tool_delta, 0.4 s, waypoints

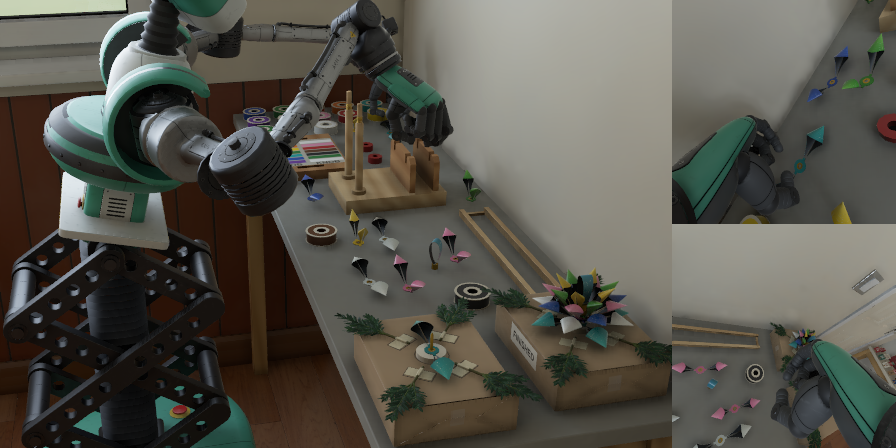R 132 521 1428, 0 100 0, 92 0 -40, 5, tips 18 33 106, 18 61 108, 7 43 74, -10 40 66, -22 39 59. L 135 738 2232, 4 100 -1, -95 4 31, 16, tips 17 -25 106, 17 -68 108, 6 -43 74, -10 -40 66, -21 -39 60. Base. Camera 774, 0 42 91, 100 0 0

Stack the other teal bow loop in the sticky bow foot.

R500500500500500500499t500500500i500500500m500501499r500500500l501501499 L503498542500500496501t500500500m500500500r500500499l501500499 B500500500
